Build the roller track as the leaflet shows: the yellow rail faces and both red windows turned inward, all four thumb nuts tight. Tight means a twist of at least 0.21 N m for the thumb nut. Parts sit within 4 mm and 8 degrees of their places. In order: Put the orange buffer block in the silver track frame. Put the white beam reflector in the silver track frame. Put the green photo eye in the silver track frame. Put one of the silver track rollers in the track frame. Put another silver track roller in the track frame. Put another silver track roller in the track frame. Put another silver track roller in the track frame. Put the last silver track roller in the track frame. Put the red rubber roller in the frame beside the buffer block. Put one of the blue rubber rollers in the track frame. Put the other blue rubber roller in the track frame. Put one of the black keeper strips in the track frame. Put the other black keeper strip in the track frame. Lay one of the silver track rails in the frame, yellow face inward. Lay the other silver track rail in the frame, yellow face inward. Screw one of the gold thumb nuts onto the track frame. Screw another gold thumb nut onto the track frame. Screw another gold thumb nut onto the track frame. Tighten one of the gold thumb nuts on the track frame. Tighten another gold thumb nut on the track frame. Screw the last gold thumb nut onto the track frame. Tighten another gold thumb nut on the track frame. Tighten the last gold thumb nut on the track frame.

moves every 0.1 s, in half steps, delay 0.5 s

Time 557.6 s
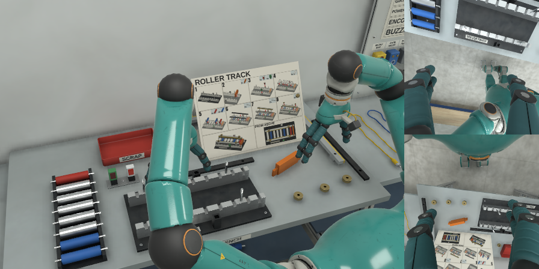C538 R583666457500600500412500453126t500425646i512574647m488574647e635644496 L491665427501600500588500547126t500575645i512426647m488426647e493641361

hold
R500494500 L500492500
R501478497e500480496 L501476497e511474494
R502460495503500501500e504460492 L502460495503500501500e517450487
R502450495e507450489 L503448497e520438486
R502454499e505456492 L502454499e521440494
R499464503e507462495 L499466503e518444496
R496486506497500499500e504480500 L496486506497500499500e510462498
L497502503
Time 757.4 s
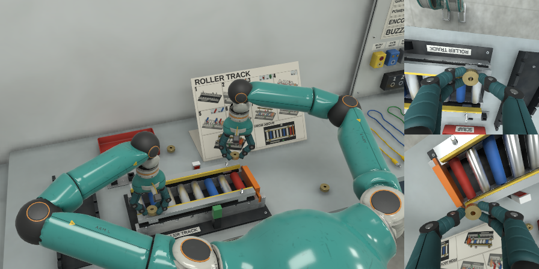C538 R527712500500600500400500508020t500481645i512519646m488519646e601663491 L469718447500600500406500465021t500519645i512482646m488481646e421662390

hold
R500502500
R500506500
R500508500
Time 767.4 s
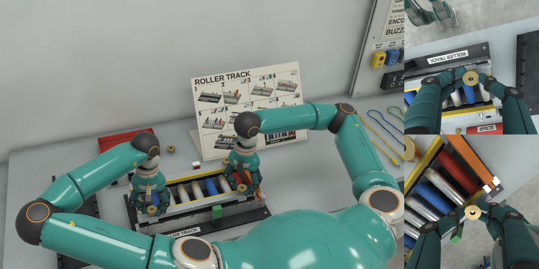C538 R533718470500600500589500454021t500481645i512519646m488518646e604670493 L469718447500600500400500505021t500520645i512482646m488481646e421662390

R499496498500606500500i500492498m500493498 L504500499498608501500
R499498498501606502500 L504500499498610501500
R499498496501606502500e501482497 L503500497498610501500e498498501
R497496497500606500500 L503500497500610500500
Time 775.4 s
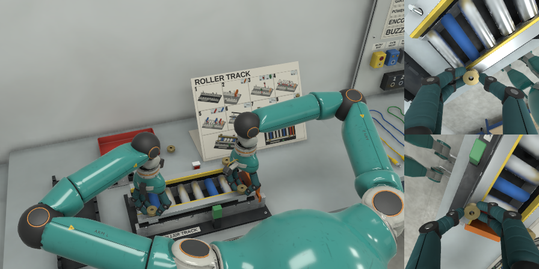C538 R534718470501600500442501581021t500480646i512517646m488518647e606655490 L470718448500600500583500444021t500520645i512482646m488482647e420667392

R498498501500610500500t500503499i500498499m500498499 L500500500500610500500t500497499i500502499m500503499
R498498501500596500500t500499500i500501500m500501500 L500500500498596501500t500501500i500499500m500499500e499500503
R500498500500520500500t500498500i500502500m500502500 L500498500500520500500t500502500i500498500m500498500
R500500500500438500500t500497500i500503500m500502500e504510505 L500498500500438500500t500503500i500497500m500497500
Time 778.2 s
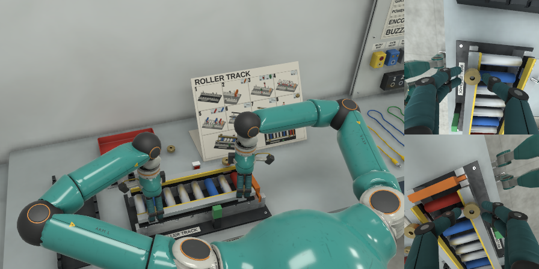C538 R534718470500600500520500402036t500473646i512526647m488526646e605667493 L469718447499600500447500585036t500527646i512474647m488474647e421664391

R500500500500390500500t500511500i500489500m500489500e498508501 L500500500502390499500t500491500i500508500m500508500
R500500500500398500500t500504499i500497499m500498500 L500500500501396497500t500495499i500503499m500504499
R500498500500436500500t500503500i500497500m500498500 L500500500499434498500t500499500i500503500m500504500
R500500500500476500500t500503499i500497499m500498499 Li500505500m500505499
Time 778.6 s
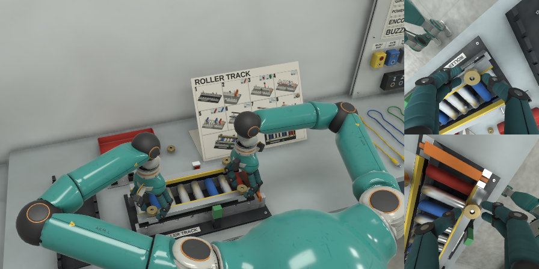C538 R534718470500600500586500450036t500473646i512526647m488526646e604670493 L469718447500600500402500518036t500527646i512474647m488474647e421663391

Rt500509498i500493499m500494499 Li500504501m500505500
Rt500513495i500490497m500491497 Li500505500m500501500
R500500500500508500500t500513495m500491497 L500500500500508500500t500494498i500502499m500503499
R500500500500546500500t500509497i500494498m500494498 L500500500500546500500t500489496i500504497m500507497e502494499
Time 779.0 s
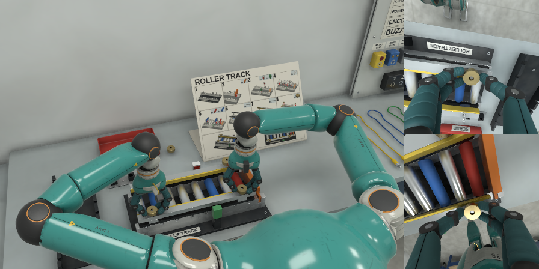C538 R534718470500600500599500512025t500478646i512520647m488521647e604672493 L469718448500600500411500454026t500522646i512479646m488480647e421662391

R502500499500586500500 L500500500501586502500i500504498
R502500499501606502500e506484498 L500498500501606502500t500491497
R499500498501610502500 L502498499498610501500t500491497i500504499
R499500498500612500500t500510497i500493498m500493498 L502498499498612501500
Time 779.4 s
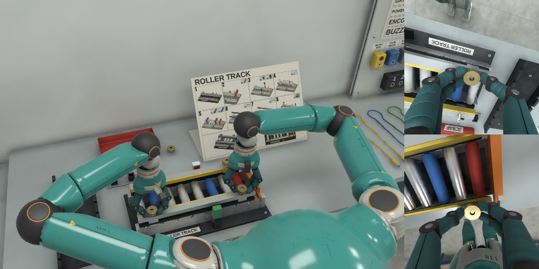C538 R534718470500600500599500516021t500480645i512518647m488519646e603672493 L470718448500600500413500451024t500523646i512482647m488481647e421663391

R499500498500612500500t500509497 L502498499500612500500t500489496i500505498m500508497
R499500498500612500500t500510496e504484499 L502498499500612500500t500488496i500506498
R499498498500610500500t500511496i500491497m500492498 L502498499500610500500t500487496m500509497
R497498497501610502500t500512496m500491498 L502498499498610501500
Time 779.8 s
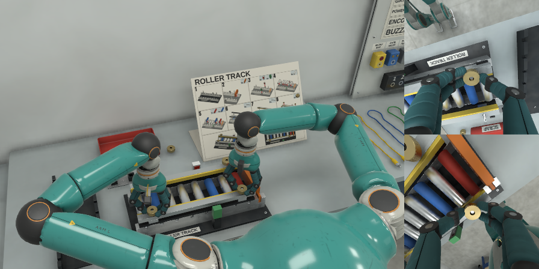C538 R534718470500600500584500446021t500480645i512518646m488520646e604670493 L469718448500600500402500522022t500522645i512483646m488482646e421662391

R497498497501612502500e501482497 L502498499499612503500e499500503
R497498499501612502500 L502498499500612500500
R497500499500610500500 L501498497500612500500
R496498500500610500500e501484497 L501498497500610500500
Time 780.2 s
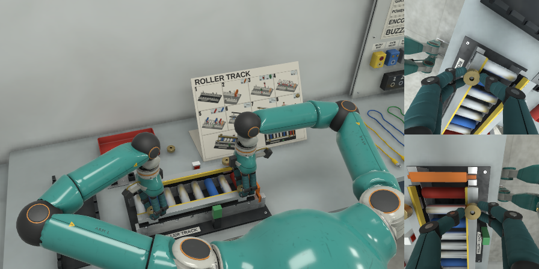C538 R534718470500600500527500404021t500480645i512518646m488519646e605668493 L469718448500600500441500581022t500522645i512483646m488482646e421664391

R496498500501612502500 L501498497498610501500
R496498500501612502500e500480496 L501498497498612501500
R496498500501610502500 L501498497498612501500e501500502
R496498501501612502500 L501498497500612500500
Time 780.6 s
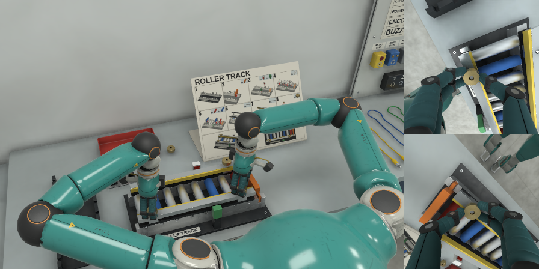C538 R534718470500600500439501421021t500480646i512518646m488518646e605664492 L469718448500600500530500595022t500521645i512483646m488482646e420665391

R496498501501612502500 L501498497500612500500
R496498501500612500500 L499498498499610503500
R496498501500612500500e498480494 L499498498499610503500t500489496i500508497
R496498501501610502500 L499498498498610501500
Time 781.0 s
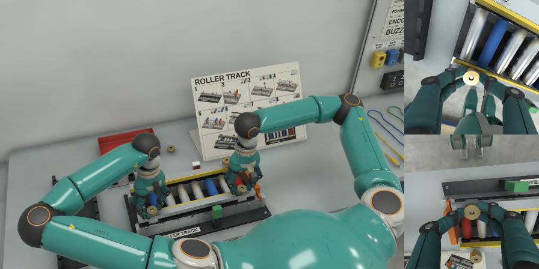C538 R534718470501600500400501491021t500479646i512517646m488518646e605660491 L469718448500600500590500543022t500521645i512482646m488482646e420666392

R498498501501610502500 L499498498498612501500t500493497i500505498m500507498e499502498
R498498501501612502500 L499498498500612500500t500491497i500506498m500508498
R498498501500612500500e498472490 L499498498500612500500t500490496i500507498m500509497
R498498501500612500500 L500498500498610501500t500489496i500508497m500510496
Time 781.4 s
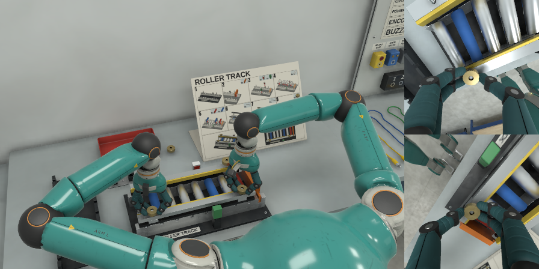C538 R534718470501600500426501568021t500479646i512517646m488518646e605656490 L470718448500600500593500462022t500520645i512482646m488482647e420668392

R498498501500612500500t500510496i500495498m500495498 L500498500498610501500t500492497i500506498m500508497
R498498501500610500500t500503499i500498499m500498499 L500498500500612500500t500497499i500502499m500503499e498502501
R500498500500596500500t500499500i500501500m500501500 L500498500500596500500t500501500i500499500m500499500
R500498500502518499500t500497500i500502500m500501500 L500498500500518500500t500502500i500497500m500497500
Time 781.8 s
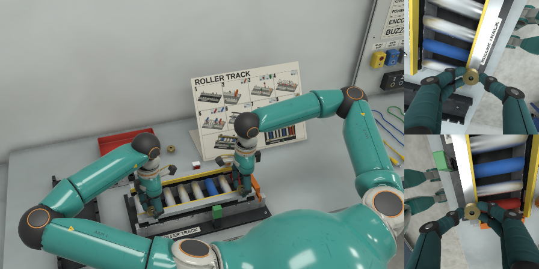C538 R534718470500600500500500600021t500480646i512517646m488518647e606652489 L470718448500600500535500406022t500521645i512482646m488481647e420668392

R500500500500436500500t500496500i500503500m500502500 L500498500500438500500t500503500i500496500m500496500
R500502500500398500500t500496500i500504500m500504500e500516506 L500500500500398500500t500504500i500495500m500496500
R500502500500390500500t500495500i500506500m500506500 L500502500500388500500t500504500i500494500m500494500
R500500500500388500500 L500500500502388499500m500496500
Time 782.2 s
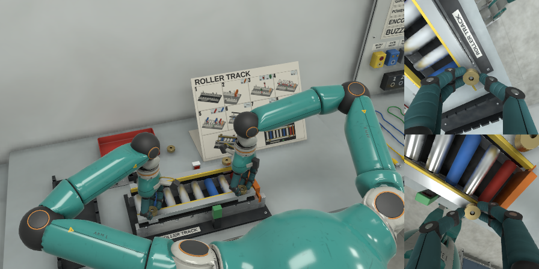C538 R534718470500600499571500570023t500479646i512518646m488520647e606648487 L469718448500600500459500409024t500522645i512481646m488481647e420670392

R500500500500390500500m500503500 L500500500502390499500e502488495
R500500500500390500500 L500500500500390500500
R502500499500388500500e498518505 L500500500500388500500
R500500500500388500500 L500500500502390499500
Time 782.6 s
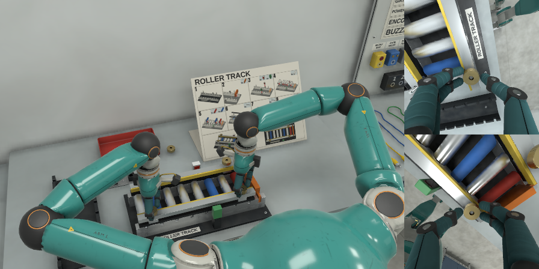C538 R533718470500600500517500599032t500474646i512523646m488524647e606651488 L469718448500600500519500402033t500526646i512476646m488476647e420669392

R500500500500388500500 L500500500502390499500
R500502500500390500500e497514503 L500500500502388499500
R500500500500390500500 L500500500502388499500
R500500500500390500500 L500500500501390497500e503488497
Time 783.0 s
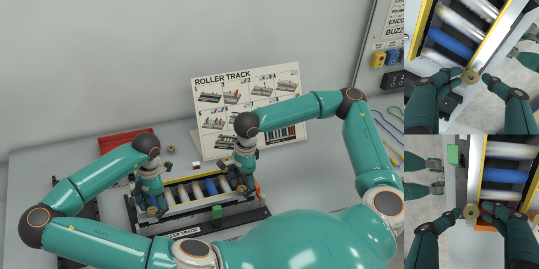C538 R534718470500600500439500579037t500472646i512526647m488527647e606656490 L469718448500600500585500447037t500527645i512474646m488473647e420667392

R500500500500390500500 L500500500501390497500
R500500500500388500500 L500500500500388500500
R500502500500388500500e499512503 L500500500500388500500
R500500500502388499500 L500500500500390500500
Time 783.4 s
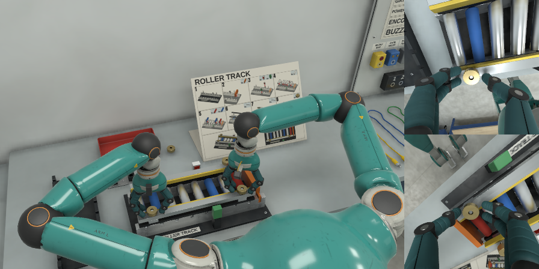C538 R534718470500600500400500508037t500472646i512526647m488527647e606659491 L469718448500600500596500527037t500527645i512474646m488473647e420667392

R500500500500390500500 L500500500502390499500
R500500500500390500500 L500500500502390499500e501492497
R501500502500390500500 L500500500500388500500
R500500500500390500500e496512501 L500500500499388498500
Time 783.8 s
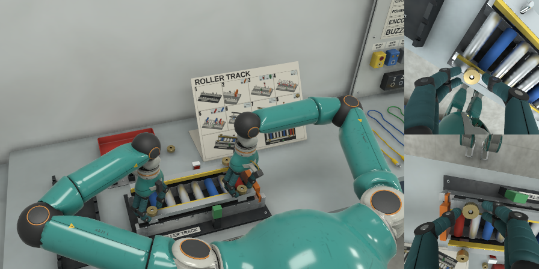C538 R534718470500600500426500432037t500472646i512526647m488527647e605663492 L470718448500600500545500589037t500527645i512474646m488473647e420665391

R500500500500388500500 L500502500501390497500
R500500500500388500500 L500500500502390499500
R500500500500390500500e496510501 L500500500500390500500e499492498
R500500500500390500500 L500500500500390500500
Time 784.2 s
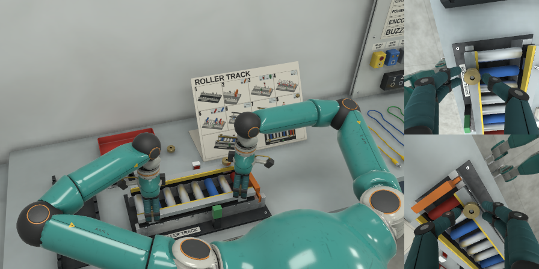C538 R534718470500600500500500400037t500472646i512526647m488527647e605667492 L469718447499600500465500594037t500527645i512474646m488473647e421664391

R500500500500390500500t500505500i500496500m500495500 L500498500502388499500t500496500i500503500m500505500
R500500500500390500500t500512500i500489500m500488500e496514501 L500500500502388499500t500489500i500511500m500512500
R500500500500396500500t500504499i500497500m500497499 L500500500499396498500t500497499i500502500m500503499
R500500500500434500500t500503500i500498500m500497500 L500500500499436498500t500494498i500504499m500505498
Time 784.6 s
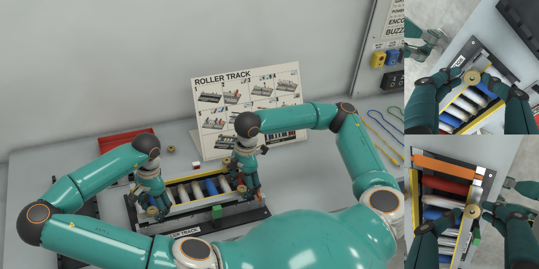C538 R534718470500600499574500432037t500472646i512526647m488527647e604670493 L469718448500600500407500538037t500527645i512474646m488473647e421663391

R500500500500476500500t500504499i500498499m500497499 L502500499500476500500t500490496i500505498m500505497
Rt500509498i500494499m500493499 Li500506498m500506498
Rt500510497i500493498m500492498 Lt500489496i500506498m500507498
R502500499500508500500 L502498499500510500500i500505499m500508498
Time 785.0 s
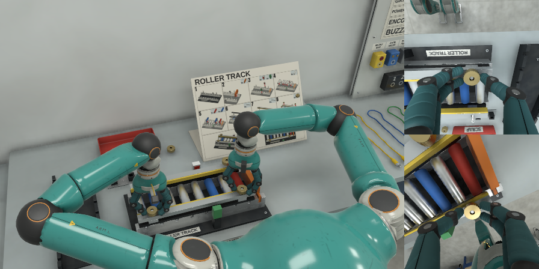C538 R534718470500600499600500506024t500479646i512520647m488520647e604673493 L469718448500600500409500459025t500522646i512480646m488481647e421663391

R502500499501546502500m500492497e504488499 L502498499500548500500
R502500499500588500500 L502498499500588500500e499500498
R500500500500606500500t500509497 L502500499500608500500m500507498
R500500500500610500500 L503500501498612501500
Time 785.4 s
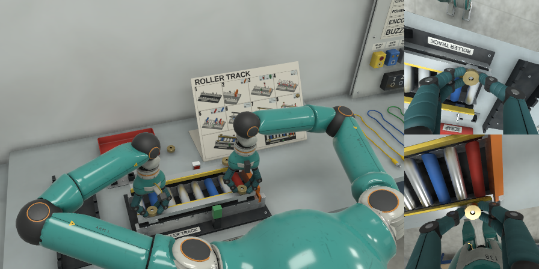C538 R533718470500600499599500517021t500481646i512519646m488520647e603673493 L469718447500600500414500449022t500520645i512482645m488481645e421663391

R501500497500612500500t500510496i500493498m500491497 L502498499498614501500e501500504
R499500498500612500500t500511496 L502498499500614500500
R499500498500610500500t500512495i500492497m500490497e501482497 L504498499501612502500
R499500498500610500500 L504498499501612502500
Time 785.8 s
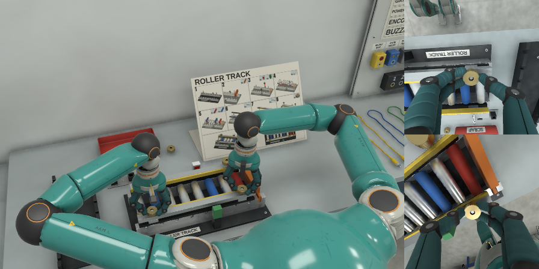C538 R534718470500600499593500464021t500481646i512519646m488519646e604671493 L469718448500600500400500500021t500520645i512482645m488482646e421663390

R499500496500612500500 L502500499498614501500
R499498496500610500500i500492498 L502500499498614501500
R497498499501610502500e503482497 L503498497500614500500
R497498499501610502500 L503498497500614500500
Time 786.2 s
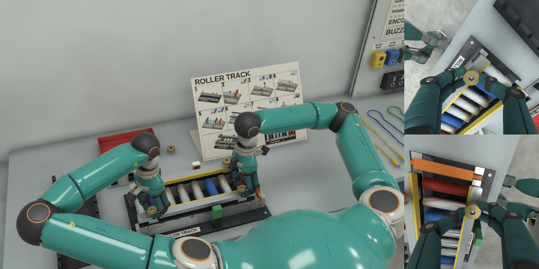C538 R534718470500600500546500411021t500481645i512519646m488519646e605669493 L469718448500600500425500566021t500521645i512483645m488482646e421663391

R497498499500612500500 L501498497498614501500
R496498500500612500500e499482496 L501500497498612501500e501502502
R496498500501612502500 L501498497500612500500
R496498500501612502500 L501498497500614500500
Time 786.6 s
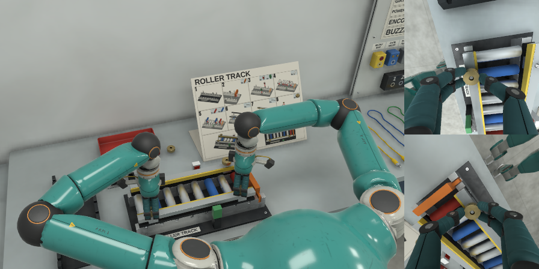C538 R534718470500600500457500410020t500480645i512518646m488518646e605665492 L469718448500600500509500600021t500521645i512483645m488482646e420665391

R496498500500610500500e496482495 L501500497501614502500
R496498501500610500500 L499498498501614502500t500489497i500506498
R496498501501612502500 L499498498498612501500
R496498501501612502500e500478494 L499498498498612501500e499500498
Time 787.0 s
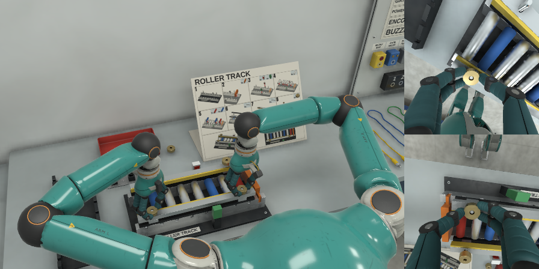C538 R534718470500600500404500472020t500480645i512517646m488518646e606661491 L469718448500600500579500561021t500520645i512482646m488482646e420666391

R496498501500610500500 L499500498498612501500
R498498501500610500500 L499500498500612500500
R498498501502612499500 L498498501500612500500
R498498501502612499500e501472491 L498498501501610502500
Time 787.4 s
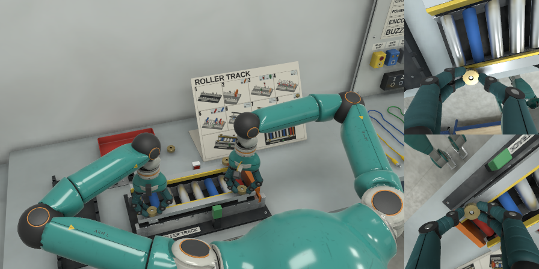C538 R534718470500600500414500551020t500479645i512517646m488518646e606658491 L470718448500600500598500482021t500520645i512482646m488482646e420667392

R498498501501612502500 L500500500499610503500
R498498501501610502500t500511496i500495498m500494498 L500500500498610501500t500492497i500505498m500506498e500502504
R498498501500610500500t500503499i500498499m500498499 L500498500498612501500t500498499i500502499m500502499
R498498501500596500500t500499500i500501500m500501500 L500498500500596500500t500501500i500499500m500499500
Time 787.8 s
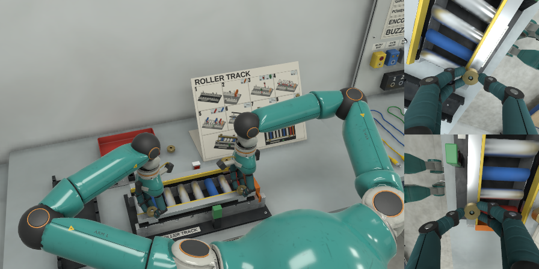C538 R534719470501600500479500598020t500480645i512517646m488518646e606654489 L470718447501600500553500415021t500519645i512482646m488481646e420668392

R500498500500520500500t500498500i500502500m500501500 L501500502500520500500t500502500i500498500m500498500
R500500500500436500500t500497500i500503500m500502500e500512504 L500500500500438500500t500503500i500496500m500497500
R500500500500396500500t500496500i500504500m500503500 L500500500500398500500t500504500i500495500m500496500
R500500500500390500500t500495500i500506500m500507500 L500500500502390499500t500505500i500495500m500495500e500490496
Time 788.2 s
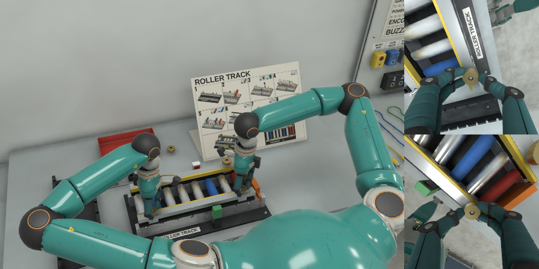C538 R534718470500600500558500581021t500480645i512518646m488519646e606649488 L469718447500600500473500404022t500520645i512481646m488481646e420669392

R500500500500390500500m500505500 L500500500502388499500
R500500500500388500500 L500500500502388499500i500498501
R500502500500388500500i500502500e498518507 L500500500499390498500
R500500500500390500500 L500498500501390497500m500499500e502488495
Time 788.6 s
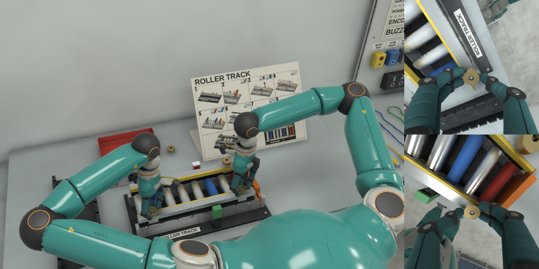C538 R534718470500600500536500593028t500476645i512521646m488522647e606651488 L469718448500600500497500400029t500524645i512478646m488478646e420670393

R500500500500390500500 L500500500502388499500i500499500
R500500500500388500500 L500500500500388500500
R501502502500390500500e501512504 L500502500500390500500
R501500502502390499500 L500500500502390499500
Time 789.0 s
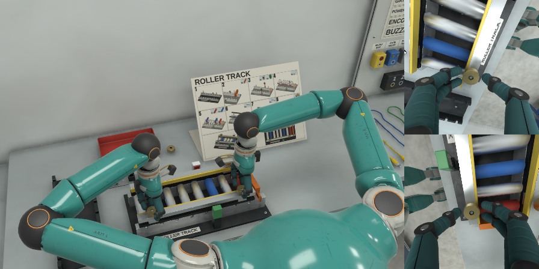C538 R533718470500600500456500590036t500473645i512526646m488526647e606655490 L469718448500600500572500430036t500528645i512474647m488474646e420668392

R502500499502388499500 L500500500502388499500e501492497
R499500498500388500500 L500500500502388499500
R500502500499390498500 L500500500500390500500
R500502500500390500500 L500500500499390498500
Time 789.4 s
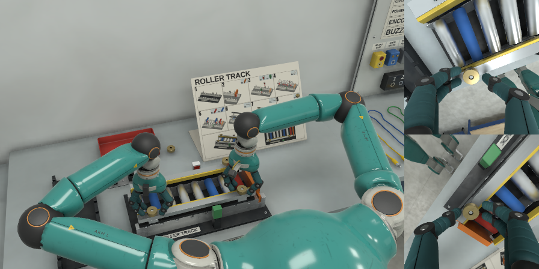C538 R533718470500600500404500529037t500473645i512526646m488526647e606659491 L469719448500600500600500505037t500528645i512473647m488474646e420667392

R500500500500388500500e499514503 L500500500501388497500e503488497
R500500500500390500500 L500500500502388499500
R500500500500390500500 L500500500500390500500
R500500500500390500500 L500500500500390500500
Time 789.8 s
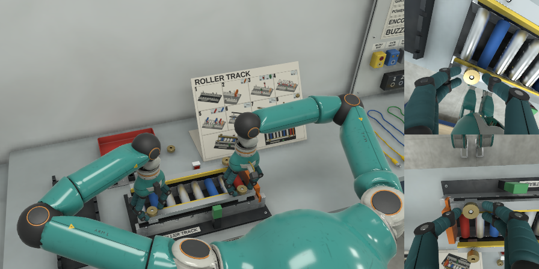C538 R534718470500600500409500458037t500473645i512526646m488526647e606661491 L469718447500600501571500570037t500528645i512473647m488474646e420666391

R500500500500388500500e496512501 L500500500500388500500
R500500500500388500500 L500500500502390499500
R500500500500388500500 L500500500502390499500
R500500500500390500500e496508501 L500500500501390497500e501492497
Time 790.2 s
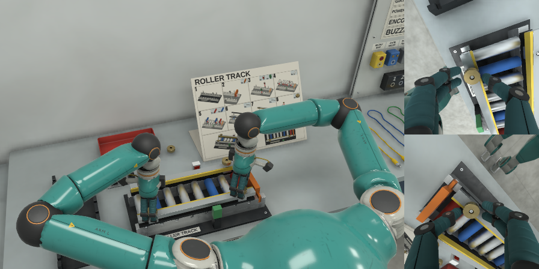C538 R534718470499600500479500402037t500473645i512527646m488526647e605666492 L469718447500600500486500599037t500528645i512473647m488474646e421664391

R500500500502390499500 L500500500499388498500
R500500500500390500500t500504500i500496500m500495500 L500500500500388500500t500496500i500504500m500503500
R500500500500388500500t500511500i500488500m500489500 L500500500500390500500t500488500i500512500m500511500
R501500502500396500500t500503499i500498499m500497499e498508501 L500500500502398499500t500497499i500502499m500502500
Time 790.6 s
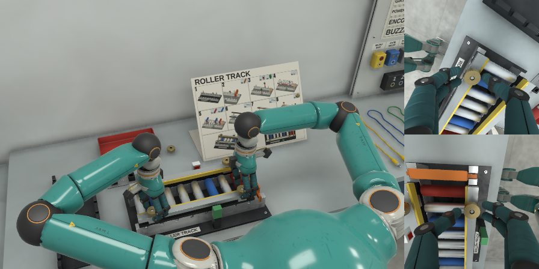C538 R534718470500600499558500419037t500473645i512527646m488526647e605670493 L469718447499600500418499557037t500528645i512473647m488474646e421664391

R500500500500436500500t500502500i500498500m500497500 L500500500502434499500t500501500i500502500m500501500
R500500500500476500500t500501500i500499500 Lt500501500i500505500m500504500
Rt500507499i500495500m500494499 L500500500500496500500i500504500m500504500
R500500500t500511497i500492498m500492498 L500500500i500505500m500504500
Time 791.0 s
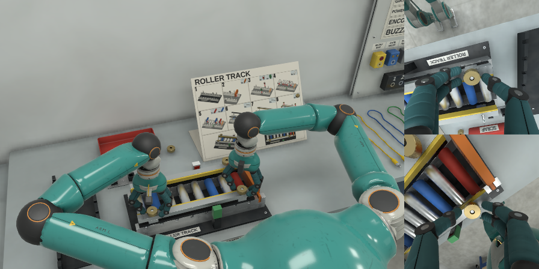C538 R534718470500600500599500488028t500477646i512522647m488522647e604673493 L469719448500600500402500478029t500523646i512477647m488477646e421663391

Rt500509497i500494498 Lt500498500i500501500m500501500
R500500500500508500500t500511496i500493498m500491497 L500500500500508500500t500492497i500506498m500505498
R500500500500544500500t500517493i500489496m500486495 L500500500500542500500t500482493i500513495m500513495
R500500500500582500500t500519492i500487495m500485494 L500500500498580501500t500473488i500521491m500520492e501498502
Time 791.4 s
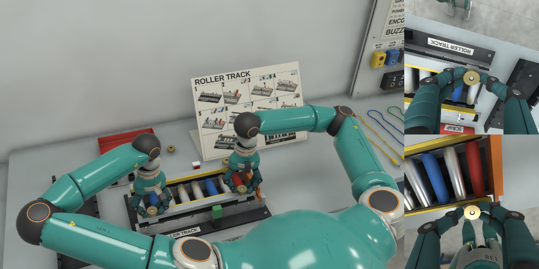C538 R534718470500600500598500517025t500478646i512520646m488520647e604673493 L469718447500600500413500451026t500524646i512481647m488480646e421663391

R500500500500600500500t500519492m500484494 L500498500498598501500t500471486i500522490m500522491
R499500498500606500500t500519492i500487495 L500498500500602500500i500523490m500523491
R499498498500606500500t500522490i500485494m500481493 L500498500500604500500i500522490m500522491
R499498498501604502500t500524489i500483494m500479492e506480498 L503498501500604500500i500521491m500521491
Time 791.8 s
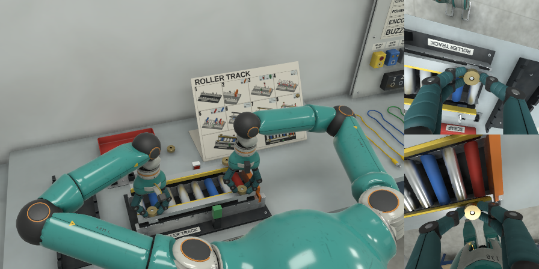C538 R534719470500600500600500503021t500480645i512518646m488519647e604673493 L469719448500600500407500462021t500521645i512484646m488482646e421663391

R499498496501604502500t500527487i500481492m500477491 L503498501500602500500t500473487i500520491
R499498496500604500500t500526487 L503498501501602502500e501498502
R497498497500606500500m500478491 L503498501501604502500t500474488i500519492m500519492
R497498497500606500500 L503498501500604500500
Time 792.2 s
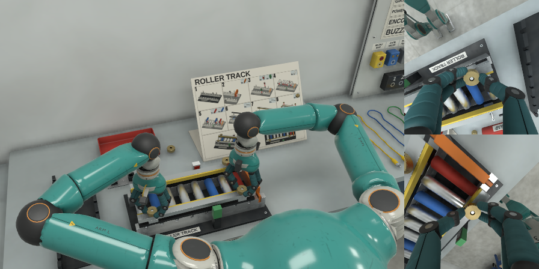C538 R534719470500600500574500433020t500481645i512517646m488519646e604671493 L469719447500600500406500535019t500520645i512485646m488483646e421663391

R497498497501604502500 L504498499498602501500
R495498498501604502500 L504498499498604501500
R495498498501604502500e499480496 L504498499500604500500
R496498500501606502500i500482493m500479491 L504498499500604500500e500500500
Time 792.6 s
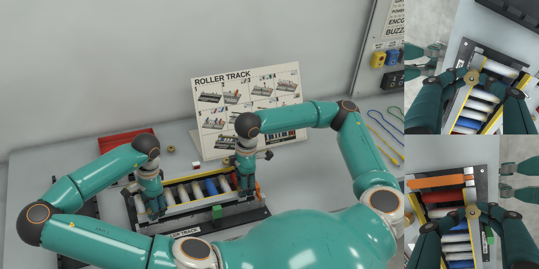C538 R534719470500600500506500400019t500481645i512517646m488518646e605667492 L469719448500600500457500590019t500521645i512485646m488484646e421664391

R496498500501606502500 L504498499500602500500
R494498500501604502500 L504498499500602500500
R494498500500604500500 L503498497500602500500t500475489
R494498502500602500500e499482496 L503498497498600501500
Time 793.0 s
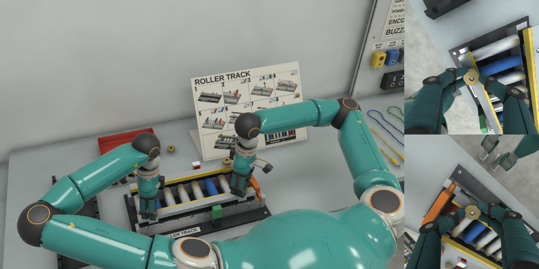C538 R534719470500600500434500425019t500481645i512517645m488518646e605664492 L469719448500600500531500595019t500520645i512485646m488483646e420666391

R494498502501584502500 L503498497498584501500t500476489e501500502
R496498501501566502500 L503498497498568501500
R497498503501558502500 L500498496500560500500m500519492
R497498503501556502500 L500498496500558500500
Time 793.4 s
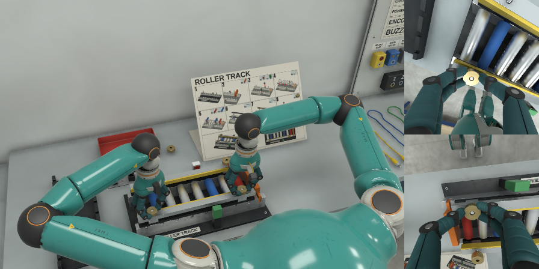C538 R534719470501600500400501493019t500481645i512516645m488518646e605661491 L469719448500600501588500547019t500520645i512484646m488483646e420666391

R497496503502556499500 L500498496498558501500
R497496503502556499500 L500498496498558501500
R497498503501556502500 L500498496498558501500
R499498503501554502500 L500498496498554501500
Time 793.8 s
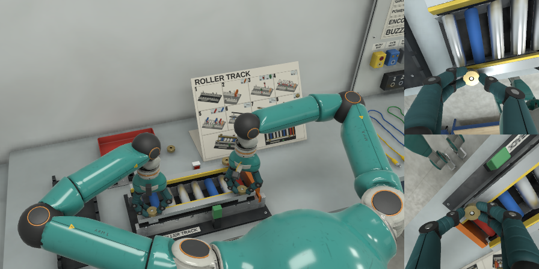C538 R534719470500600500411500546019t500480645i512516645m488518646e606658491 L469719448500600501600500494020t500520645i512484646m488483646e420667392

R499498503500540500500i500484494 L500498496498542501500e502494499
R499498503500526500500 L500498496500528500500
R499496503500520500500 L499498496500520500500
R500500500500494500500 L500500500500494500500
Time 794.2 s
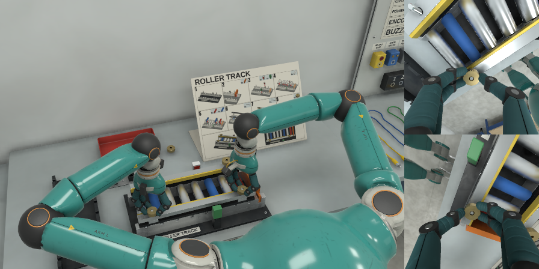C538 R534719470500600500437500578019t500480645i512516645m488518646e606657490 L469719448500600501588500453020t500520645i512484646m488483646e420668392

hold
hold
hold
hold
